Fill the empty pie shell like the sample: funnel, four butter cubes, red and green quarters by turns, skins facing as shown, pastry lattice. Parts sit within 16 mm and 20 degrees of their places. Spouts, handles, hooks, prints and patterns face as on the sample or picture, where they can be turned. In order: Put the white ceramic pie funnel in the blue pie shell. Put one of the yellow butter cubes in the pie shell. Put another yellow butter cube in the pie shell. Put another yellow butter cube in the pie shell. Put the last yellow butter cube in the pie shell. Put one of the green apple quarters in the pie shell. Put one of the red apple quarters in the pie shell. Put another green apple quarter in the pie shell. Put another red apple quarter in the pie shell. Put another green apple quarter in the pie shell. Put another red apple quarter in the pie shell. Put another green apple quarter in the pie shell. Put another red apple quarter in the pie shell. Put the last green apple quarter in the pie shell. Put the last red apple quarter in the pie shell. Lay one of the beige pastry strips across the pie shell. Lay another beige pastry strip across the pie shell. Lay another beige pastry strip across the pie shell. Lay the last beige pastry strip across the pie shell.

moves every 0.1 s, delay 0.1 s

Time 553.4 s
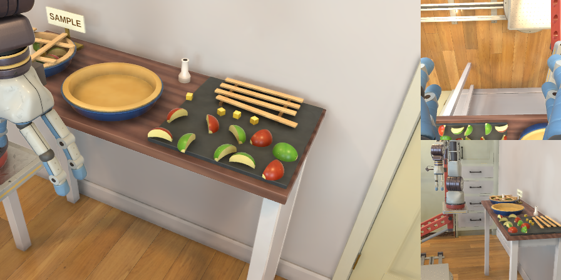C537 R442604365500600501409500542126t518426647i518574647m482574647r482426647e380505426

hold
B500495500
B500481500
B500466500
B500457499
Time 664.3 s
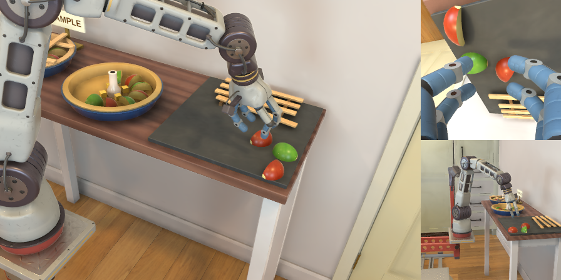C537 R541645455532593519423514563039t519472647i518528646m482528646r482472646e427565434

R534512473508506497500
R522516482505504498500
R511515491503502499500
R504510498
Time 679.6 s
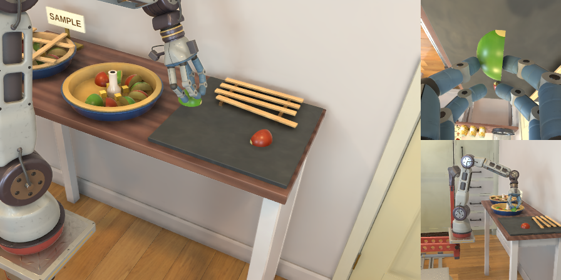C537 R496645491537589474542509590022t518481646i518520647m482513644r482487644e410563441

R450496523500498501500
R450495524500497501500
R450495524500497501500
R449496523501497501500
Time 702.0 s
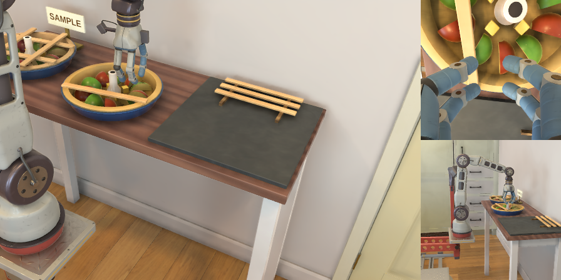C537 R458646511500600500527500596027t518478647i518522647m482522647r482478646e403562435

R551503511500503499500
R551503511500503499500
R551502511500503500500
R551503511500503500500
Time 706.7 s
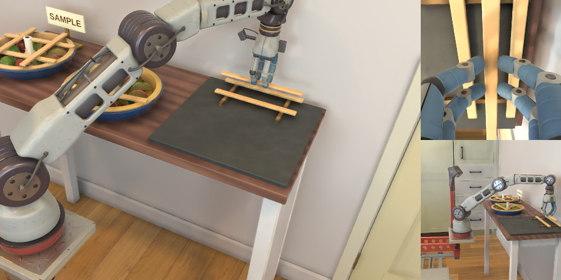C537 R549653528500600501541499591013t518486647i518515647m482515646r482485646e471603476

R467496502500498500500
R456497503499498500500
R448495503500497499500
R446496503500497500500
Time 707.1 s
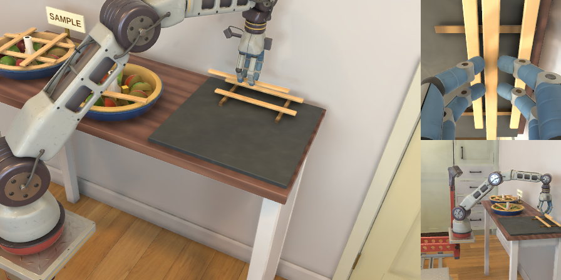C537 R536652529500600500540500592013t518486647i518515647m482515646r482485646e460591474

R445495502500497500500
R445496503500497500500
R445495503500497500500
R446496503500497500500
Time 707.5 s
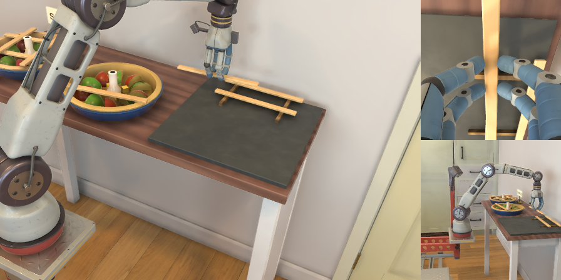C537 R512650531501600501535499594013t518486647i518515647m482515646r482485646e442578468

R446495502500497500500
R446495503499497501500
R446496503499497501500
R446496503500497500500
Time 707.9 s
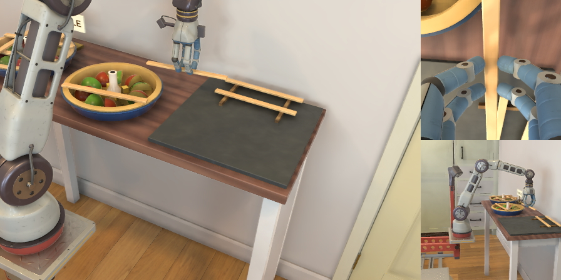C537 R489648533501600500531499595013t518486647i518515647m482515646r482485646e428570462

R445495502500497500500
R446496503500497501500
R446498503500497501500
R447500503500497500500
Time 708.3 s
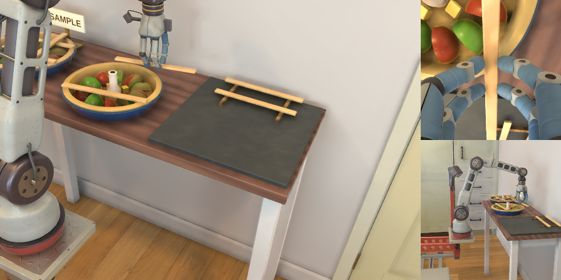C537 R465646535502600500527500596013t518486647i518515647m482515646r482485646e416566456

R453506503500497500500
R461513502
R476519501500499501500
R489522501t500503499i500496499m500497500
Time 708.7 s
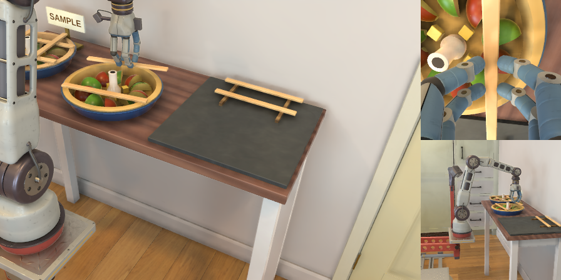C537 R445649537502600500523500597013t518486647i518515647m482515646r482485646e409564452

R497520501t500501500i500499500m500499500r500501500
R499514500t500499500i500501500m500500499r500499500
R501507500m500500499
R501503500t500499500i500501500m500501500r500499500
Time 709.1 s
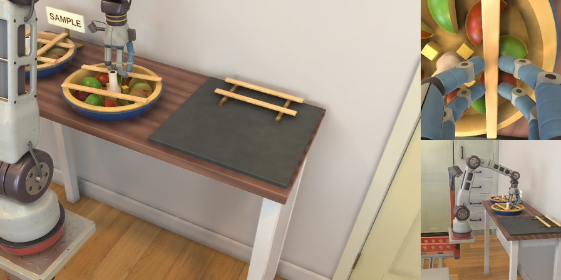C537 R442657537502600500523500597015t518486647i518516647m482516647r482485647e409565453

Rt500499500i500501500m500502500r500498500
R500502500t500497500i500503500m500504500r500496500
Rt500496500i500504500m500505500r500496500
Ri500503500m500503500
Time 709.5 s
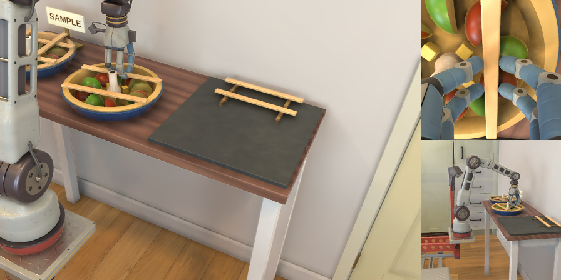C537 R442658537501600500523500597018t518484647i518518647m482518646r482483647e409565454

Rt500498500i500502500m500501500r500499500
Rm500498500
hold
R500497500
R500489500
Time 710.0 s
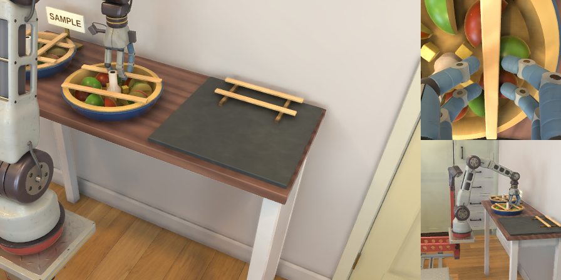C537 R442658537501600500523500597024t518480647i518520647m482519646r482480647e409565454

R502481499t500498500i500502500m500502501r500498500
R508477499m500503501
R518478498500501500500i500501500
R533484495500502500500m500502500
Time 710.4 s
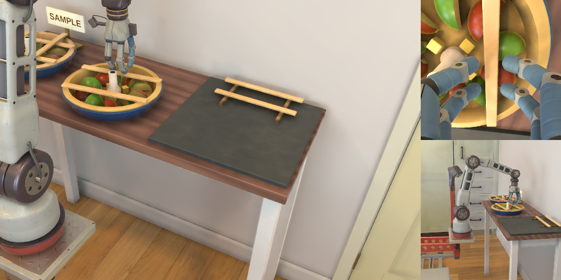C537 R444651537501600500523500597027t518479647i518522647m482520647r482479647e409564452

R546492493500503500500
R554499492500503500500
R556503492500503500500
R556504492500503500500
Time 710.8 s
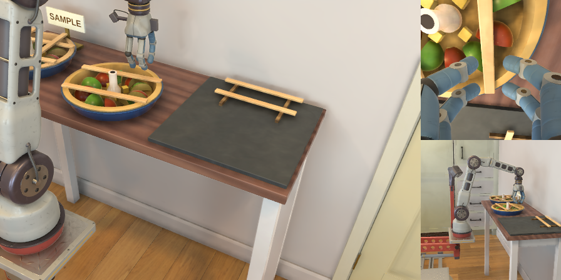C537 R462647533501600500526500596027t518478647i518522647m482522647r482478647e414565454

R556505492500503500500
R556506492500503500500
R555506492500503500500
R555505492500504499500
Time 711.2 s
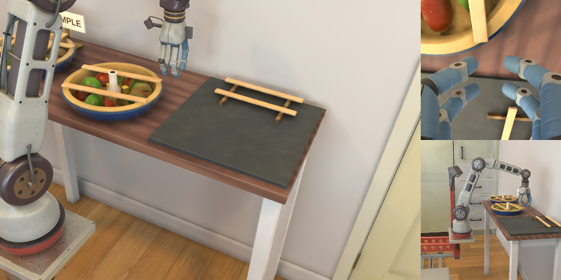C537 R486649529500600500531500595027t518478647i518522647m482522647r482478647e425569459

R556505492500504499500
R556505492500503500500
R556506492500503500500
R555505492500503500500
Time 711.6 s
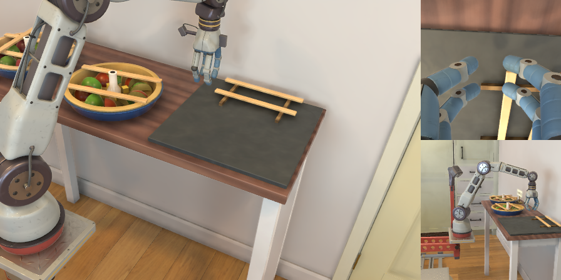C537 R510651525499600501536500593027t518478647i518522647m482522647r482478647e439575464

R555505492500503499500
R554505492500503499500
R549505493500503500500
R537504495
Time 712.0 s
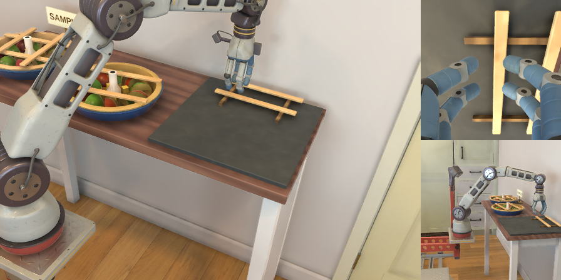C537 R533653521500600501540500592027t518478647i518522647m482522647r482478647e456585468

R523502497500501499500
R510501499500501499500
hold
hold
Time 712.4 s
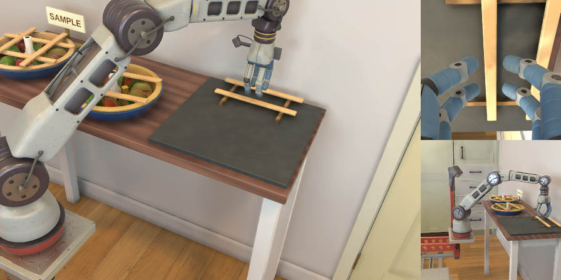C537 R544654519499600501542500591027t518478647i518522647m482522647r482478647e464593469

R500506500
R500513500
R500518500
R500517500t500503500i500498500m500498500r500502500
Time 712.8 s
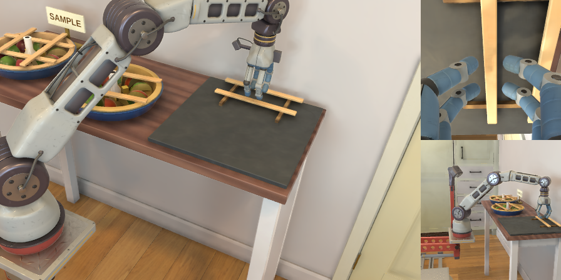C537 R545657519500600501542500591027t518478647i518522647m482522647r482478647e464593469

R500514500t500507500i500494500m500494500r500506500
R500510500i500491500m500491500r500509500
R500507500t500506500i500495500m500494500r500505500
R500505500i500494500m500494500r500506500
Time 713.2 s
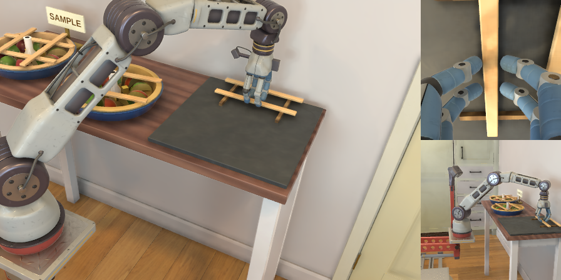C537 R545663519500600501542500591017t518484647i518518647m482517647r482483647e465593469

Rt500503499i500496499m500496499r500504499
Rt500505498i500494498m500494498r500506498
hold
Rt500504498r500505498
Rm500495498
R500502500
R500498500
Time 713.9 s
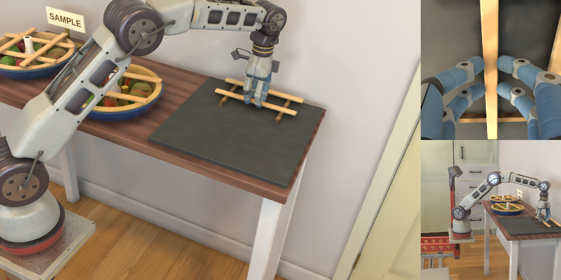C537 R545664519500600501542499591013t518486646i518515647m482515647r482486647e464593469

R500493500
R500485500
R500478500
R500477499
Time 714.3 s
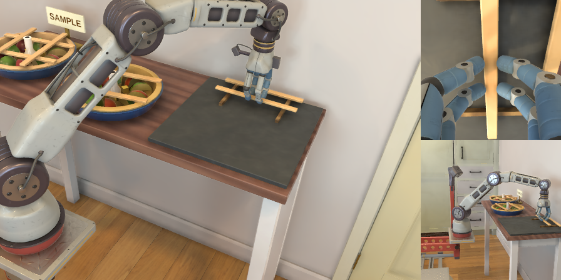C537 R545659519500600501542500591013t518486646i518515647m482515647r482485647e464593469

R500479500
R500487500
hold
hold
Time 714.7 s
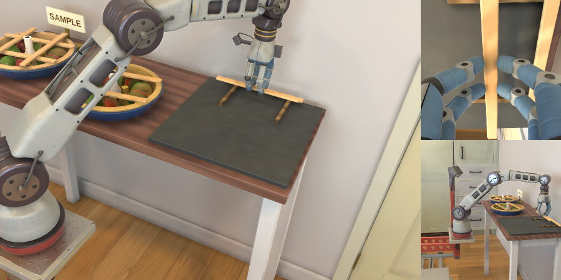C537 R545652519500600501542499591013t518486646i518515647m482515647r482485647e464593469

R500500500
R499500500
R493499500500503500500
R486498500500506500500
R475497499500511500500
R466497499500515500500
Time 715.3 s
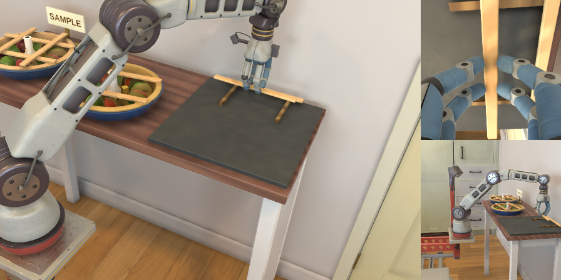C537 R542652519500600501546499589013t518486646i518515647m482515647r482485647e462590469

R460495499500517500500
R459495499500518500500
R458495498500518500500
R458495498500518500500
